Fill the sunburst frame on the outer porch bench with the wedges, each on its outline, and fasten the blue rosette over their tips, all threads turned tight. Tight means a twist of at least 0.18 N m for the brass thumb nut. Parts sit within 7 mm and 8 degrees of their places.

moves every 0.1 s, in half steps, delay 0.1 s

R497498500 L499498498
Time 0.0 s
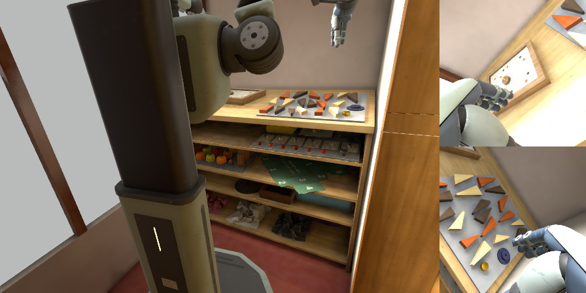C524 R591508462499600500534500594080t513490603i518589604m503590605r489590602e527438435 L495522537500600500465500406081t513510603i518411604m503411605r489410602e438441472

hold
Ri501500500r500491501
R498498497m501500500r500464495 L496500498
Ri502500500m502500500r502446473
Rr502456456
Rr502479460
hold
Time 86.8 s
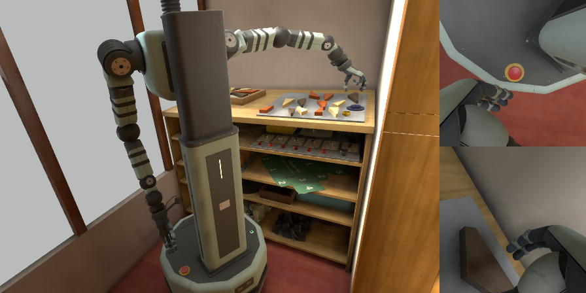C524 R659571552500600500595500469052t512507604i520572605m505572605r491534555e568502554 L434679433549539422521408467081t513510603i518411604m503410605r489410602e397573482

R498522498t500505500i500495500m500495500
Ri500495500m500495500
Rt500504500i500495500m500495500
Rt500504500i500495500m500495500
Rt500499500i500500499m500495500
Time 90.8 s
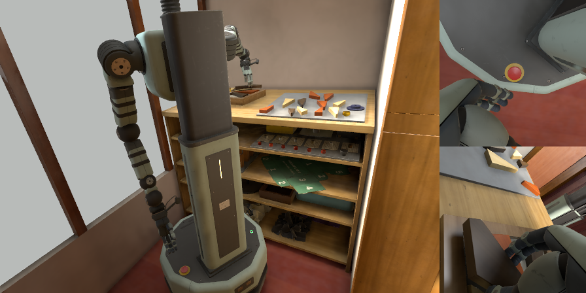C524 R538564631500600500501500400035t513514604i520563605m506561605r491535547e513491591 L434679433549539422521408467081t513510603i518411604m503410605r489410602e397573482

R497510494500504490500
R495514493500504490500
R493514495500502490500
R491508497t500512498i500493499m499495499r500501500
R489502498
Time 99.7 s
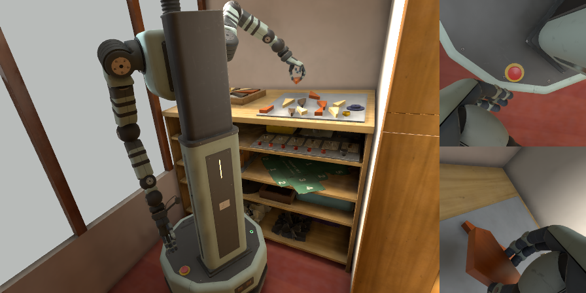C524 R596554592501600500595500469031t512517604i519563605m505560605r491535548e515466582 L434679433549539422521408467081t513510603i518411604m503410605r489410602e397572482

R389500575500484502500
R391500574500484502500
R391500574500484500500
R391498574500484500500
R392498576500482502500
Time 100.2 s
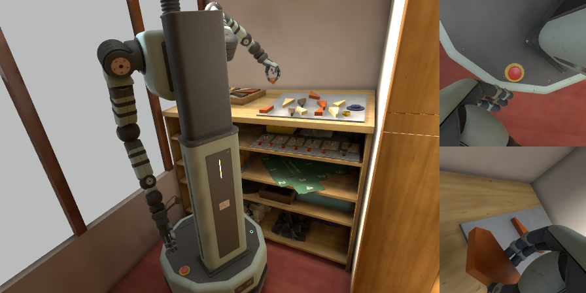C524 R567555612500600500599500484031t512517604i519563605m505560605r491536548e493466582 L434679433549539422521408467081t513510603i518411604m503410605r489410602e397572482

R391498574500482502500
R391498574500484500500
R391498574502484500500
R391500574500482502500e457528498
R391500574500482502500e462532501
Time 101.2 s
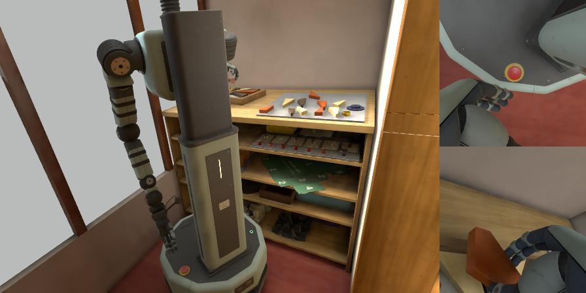C524 R510556652500600500599500515031t512517604i519563605m505560605r491536548e472478581 L434679433549539422521408467081t513510603i518411604m503410605r489410602e397572482

R471542519
R491530504
hold
hold
hold
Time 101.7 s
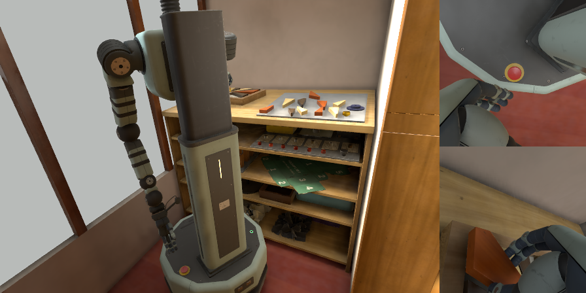C524 R501564658500600500598500519031t512517604i519563605m505560605r491536548e471487584 L434679433549539422521408467081t513510603i518411604m503410605r489410602e397572482

hold
hold
hold
R502496498
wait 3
R499498508502500502500
R497500519504500501500
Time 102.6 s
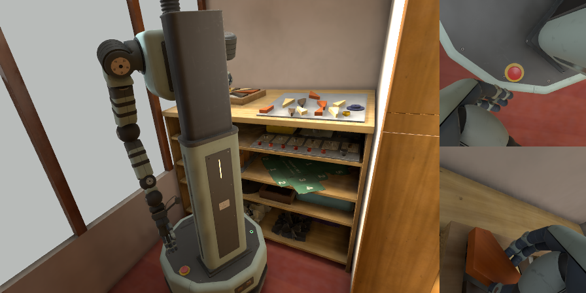C524 R502563658500600500598500519031t512517604i519563605m505560605r491536548e472487584 L434679433549539422521408467081t513510603i518411604m503410605r489410602e397572482

R498500523504502501500
R497500519504502501500
R498502511
R498508500502500500500
R499512496504500501500
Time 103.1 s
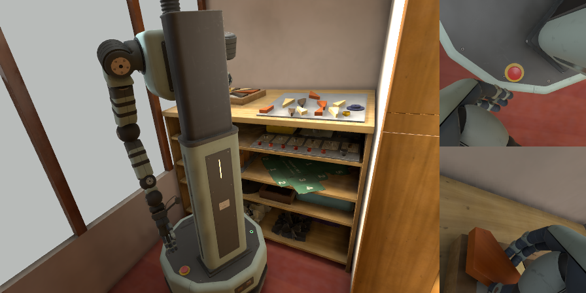C524 R501564663499600503598500518031t512517604i519563605m505560605r491536548e474491586 L434679433549539422521408467081t513510603i518411604m503410605r489410602e397572482

R501514494508498501500
R502508487
R503502481
R502498479
R502498479
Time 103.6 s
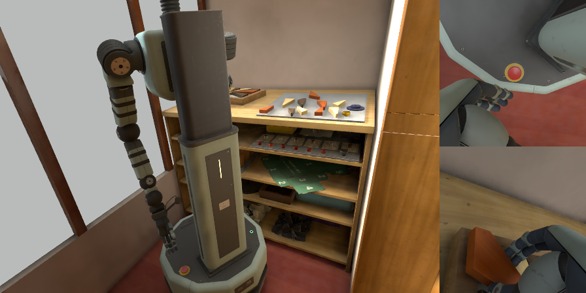C524 R502567661499600507598500519031t512517604i519563605m505560605r491536548e472490585 L434679433549539422521408467081t513510603i518411604m503410605r489410602e397572482

R504498479
R504498477
R504498477
R503496481
R502498489496502499500
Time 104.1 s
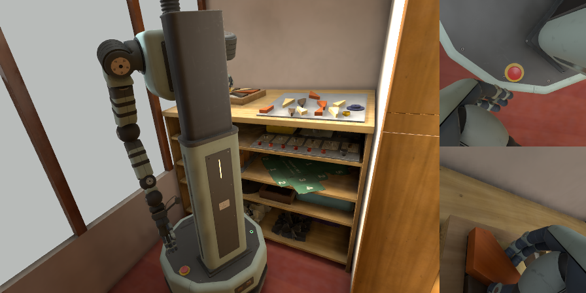C524 R502567655499600507598500519031t512517604i519563605m505560605r491536548e470486583 L434679433549539422521408467081t513510603i518411604m503410605r489410602e397572482

R502502498492502499500
R502504500492500499500
hold
hold
Rt501509499i500496500m500496500r500501499
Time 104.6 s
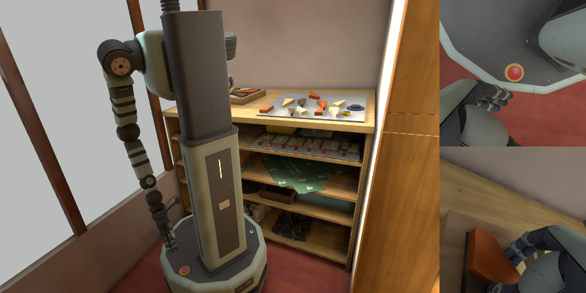C524 R503568655499600502598500518031t512517604i520563605m505560605r491536548e470486583 L434679433549539422521408467081t513510603i518411604m503410605r489410602e397572482

Rt500503500i500499500m500499500r500501500
Rt500499500i500501500m500500499r500499500
Rm500500499r500499501
Rt500499500i500501500m500501500
Rt500499500i500501500m500501500
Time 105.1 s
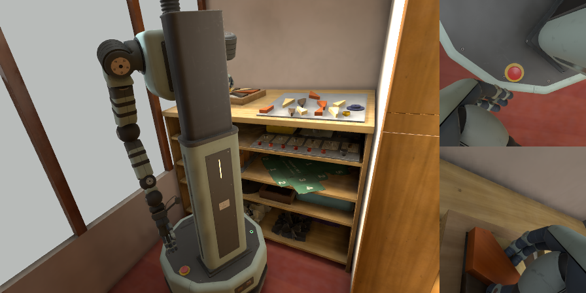C524 R503568655499600502598500518034t513515605i520564605m505561605r491535548e470486583 L434679433549539422521408467081t513510603i518411604m503410605r489410602e397572482

Rt500497500i500503500m500503500
Rt500493500i500507500m500507500r500499502
Rt500493500i500507500m500508500r500499504
Ri500504500r500499505
Rr500499505
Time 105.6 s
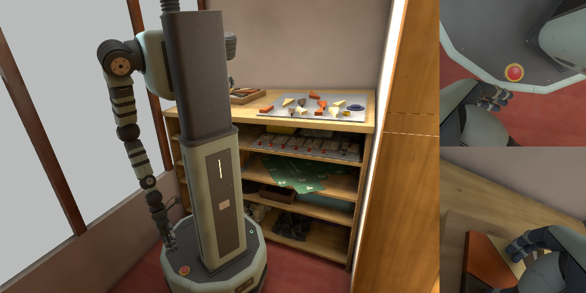C524 R503568655499600502598500518048t512509605i520571605m505569605r491534551e470486583 L434679433549539422521408467081t513510603i518411604m503410605r489410602e397572482

hold
R499494496r500500502
R501472496r500500501
R508448488500502500500
R528438462500508500500r500500501
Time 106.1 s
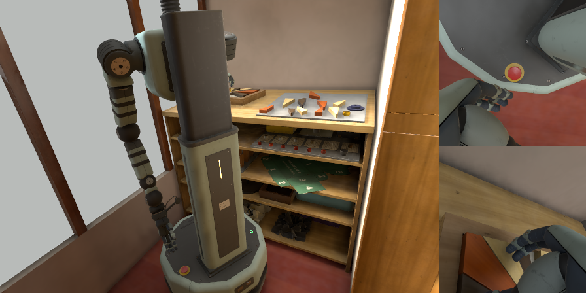C524 R503564655499600502598500518050t512508605i520571605m505570605r491534555e470485583 L434679433549539422521408467081t513510603i518411604m503410605r489410602e397572482

R551444432500514500500e491438471
R571462410500518500500
R579482398500522500500
R583494394498522500500
R583498394498522498500
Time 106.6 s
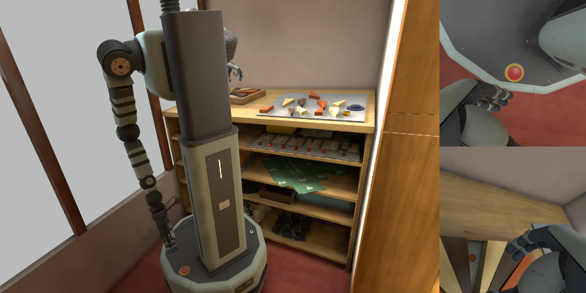C524 R519555635500600503600500503050t512508605i520571605m505570605r491534556e469469576 L434679433549539422521408467081t513510603i518411604m503410605r489410602e397572482

R583498394498522498500
R583498394498522500500e519476494
R584496393500522500500
R583498394500522500500
R583498394498524498500
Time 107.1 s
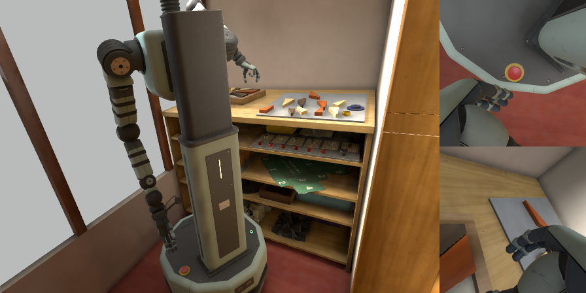C524 R541555607500600502599500484050t512508605i520571605m505570605r491534556e475461573 L434679433549539422521408467081t513510603i518411604m503410605r489410602e397572482

R583498396498524498500
R583498396498522500500
R583496394500520500500
R582498392500522500500
R581502394498522498500e573504513
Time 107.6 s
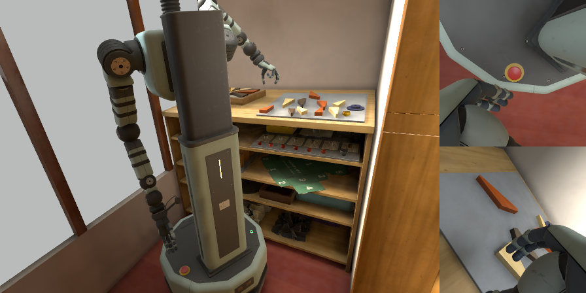C524 R563555580500600501593501464050t512508605i520571605m505570605r491534556e489456575 L434679433549539422521408467081t513510603i518411604m503410605r489410602e397572482

R574518403498520498500e577520521
R563534420500516498500
R541546446500510500500
R520548474500506500500
R504530491
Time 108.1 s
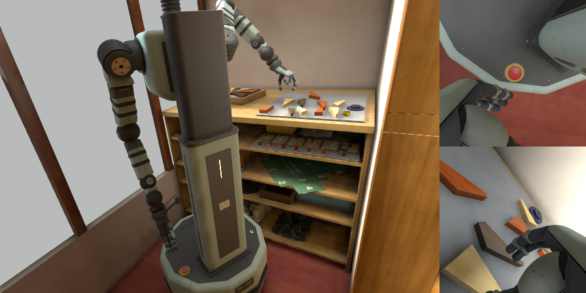C524 R578563560499600500587501451050t512508605i520571605m505570605r491534556e509461579 L435679433549539422521408467081t513510603i518411604m503410605r489410602e397572482

R499510496
hold
hold
R497524494t500501500i500498500m500499500
R497546492500502500500t500505500i500495500m500495500
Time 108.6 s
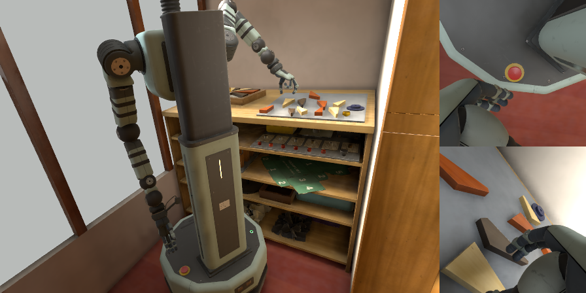C524 R579566560500600500587500450050t512508605i520571605m505570605r491534556e512464581 L434679433549539422521408467081t513510603i518411604m503410605r489410602e397572482

R499552494500504500500i500495500
R500542498i500495500m500495500
R499522496t500504500i500495500m500496500
Rt500504500i500495500m500496500
Rt500504500i500495500m500496500
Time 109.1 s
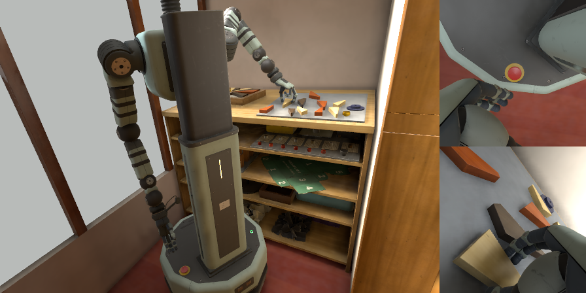C524 R578576559500600500586500449039t513513605i520565605m505564605r491534556e517472585 L435679433549539422521408467081t513510603i518411604m503410605r489410602e397572482

Rt500505500i500495500m500496500
Rt500500499i500501500m500496501
Rt500499500i500501500m500496501
Rt500501500i500499500m500501500
R500494498t501507499i500496499m500499499r500500499
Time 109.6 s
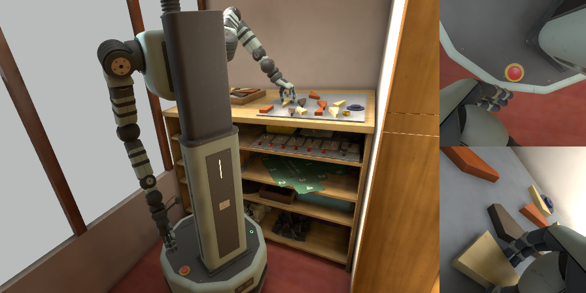C524 R578576559500600500586500449034t512514605i520562605m505559606r491534556e516472585 L434679433549539422521408467081t513510603i518411604m503410605r489410602e397572482

R498472498t501512498i500494499m500498498r500500498
R496444501500502500500t501514498i499493499m500495498r500500497
R484418513500516500500t501512498
R467408532500532500500m500495499r500500498
R449426554502550500500r500500498
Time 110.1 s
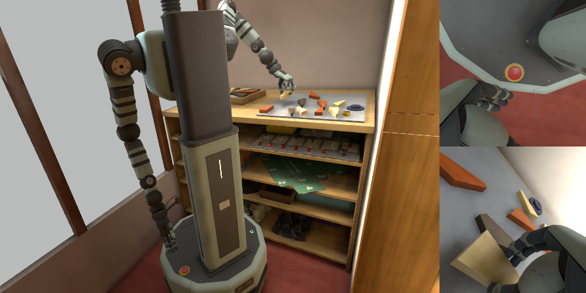C524 R576564561500600500582500442031t513517604i520561606m505559605r491534553e511464581 L434679433549539422521408467081t513510603i518411604m503410605r489410602e397572482

R437454568502562500500r500500498
R432478573500568500500
R432492573500570500500r500500498
R432500571500572500500
R430502572500572502500
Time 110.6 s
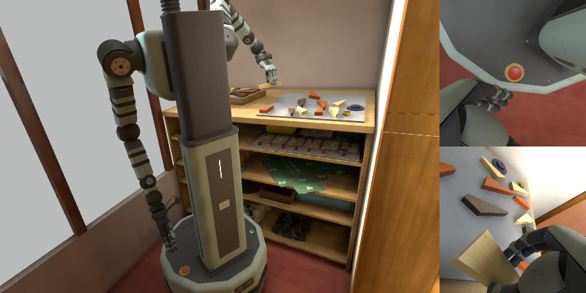C524 R559554580501600500537500407031t513517604i520561606m506559605r491534550e503456576 L434679433549539422521408467081t513510603i518411604m503410605r489410602e397572482

R430502572502572502500r500501498
R430500572502570500500
R430500572500570500500
R430504572500570500500
R432514571502570500500t500511498r500501499
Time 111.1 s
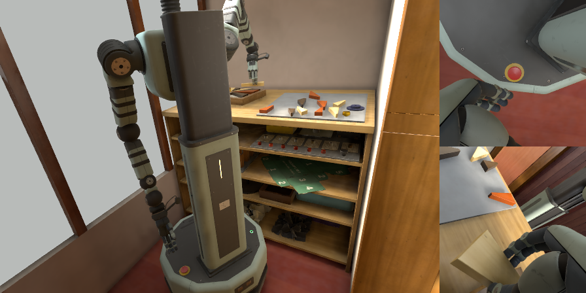C524 R541555600500600500474500403031t513517604i520561606m506559605r491535548e521459575 L434679433549539422521408467081t513510603i518411604m503410605r489410602e397572482

R437524566502564500500
R455536545500546500500
R477544520500524500500
R491530506502510500500
hold
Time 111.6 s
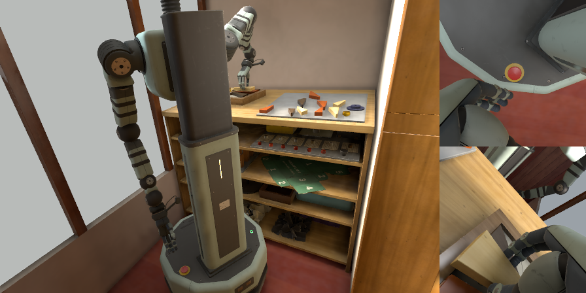C524 R529563612500600499438499422031t512517604i520561606m506559605r491536547e535474579 L434679433549539422521408467081t513510603i518411604m503410605r489410602e397572482

hold
hold
hold
hold
R508502490498502498500
R513508483497506496500
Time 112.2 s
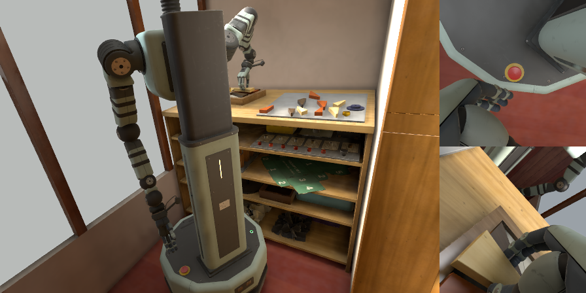C524 R529564612500600500437500422031t512517604i520561606m506559605r491536547e536475579 L434679433549539422521408467081t513510603i518411604m503410605r489410602e397572482

R510512486495506495500
R501514496495502493500
R492510503
R487504506
R485498509
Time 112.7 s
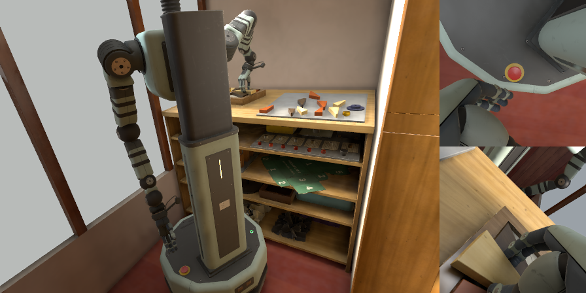C524 R530567611504600496435500424031t512517604i520561606m506559605r491536547e535478580 L434679433549539422521408467081t513510603i518411604m503410605r489410602e397572482

R486498511e486516513
R486498511e484516513
R487498508e488514510
R492500503503500504500t502511498r500501500
R499502496505500507500
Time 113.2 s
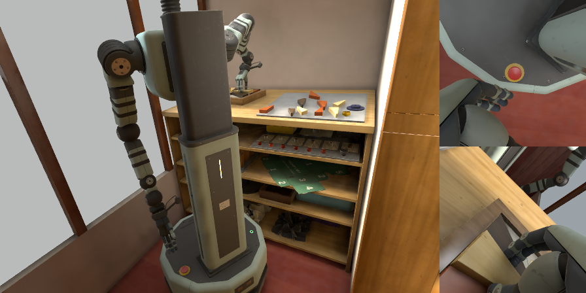C524 R526567614504600496435500424031t512517604i520561606m506559605r491536547e533481583 L434679433549539422521408467081t513510603i518411604m503410605r489410602e397573482

R501500496
R499500496502500502500
hold
hold
R500498498
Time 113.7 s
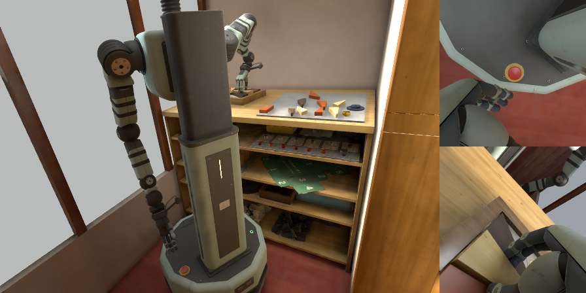C524 R526568614501600499435500424031t513516604i520561606m506559605r491537547e535481582 L434679433549539422521408467081t513510603i518411604m503410605r489410602e397573482

Rt501509499i500495499m499496499
Rt500503500i500498500m500499500
Rt500499500i500501500m500501500
hold
Ri500501500m500501500
Rt500499500i500501500m500502500
Rt500497500i500504500m500504500
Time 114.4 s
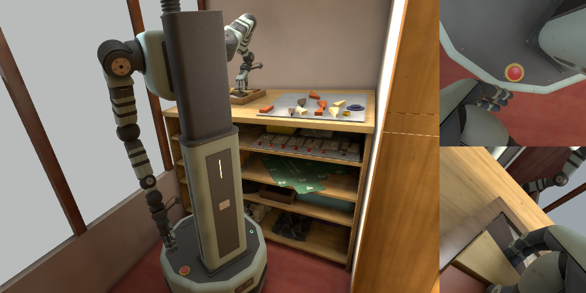C524 R527568614501600499435500424034t512514605i520562606m505560605r491537547e535481582 L434679433549539422521408467081t513510603i518411604m503410605r489410602e397573482

Rt500494500i500507500m500509500r500499502
Rt500496500i500505500r500498505
Rt500498500r500498505
R499494496m500503500r500498505
R501472496t500501500r500499504e498496500
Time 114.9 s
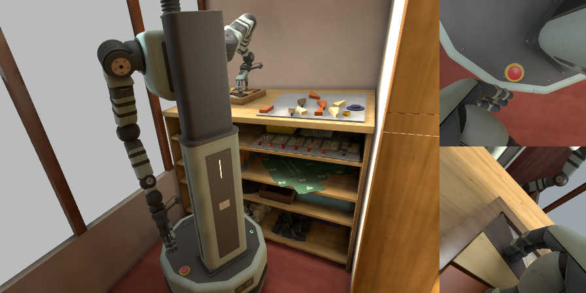C524 R527568614501600499435500424045t512510605i520568606m505568605r491535551e535481582 L434679433549539422521408467081t513510603i518411604m503410605r489410602e397573482

R508448490500496500500m500500501e493482497
R531440470500486500500m500499501r500500502e498462486
R559446445500476500500m500498500
R582462424500468500500
R595480416500464500500
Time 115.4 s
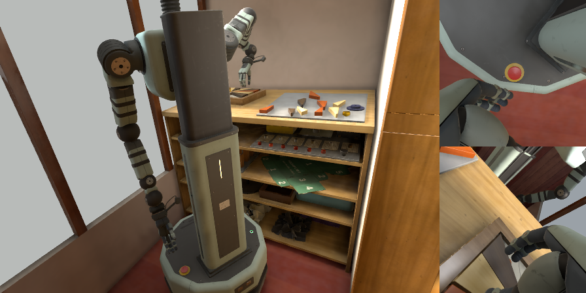C524 R533557609501600499442500418045t512511605i520568606m505569606r491534555e535474578 L434679433549539422521408467081t513510603i518411604m503410605r489410602e397572482

R598492413498462500500
R598496413498460500500e511466470
R598498411498460500500e511468470
R598496411500460500500e513474469
R600496411500462500500e513478471
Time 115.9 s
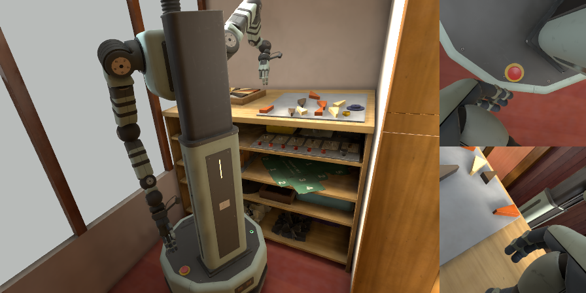C524 R559555587500600500473500404044t512511605i520568606m505568605r491534555e540464569 L434679433549539422521408467081t513510603i518411604m503410605r489410602e397572482

R600496413500462498500e500476480
R598498413498462498500e484478493
R598496413498462500500e476486504
R598496411500462500500e480496514
R598494413500462500500e494506511
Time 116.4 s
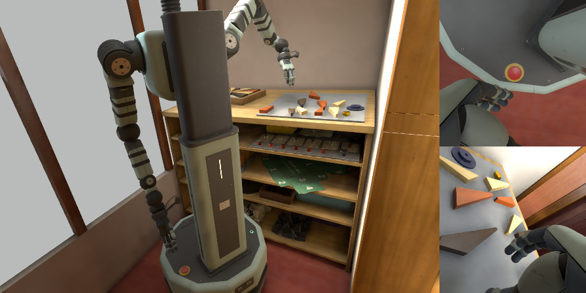C524 R585555564500600500507500400044t512511605i520568606m505568605r491534555e539458565 L434679433549539422521408467081t513510603i518411604m503410605r489410602e397573482

R598496413500462500500e511516506
R600498413500460500500e524524500
R600498413500460500500e535532500
R596502414500462498500e544540494
R585518422500466498500e552552493
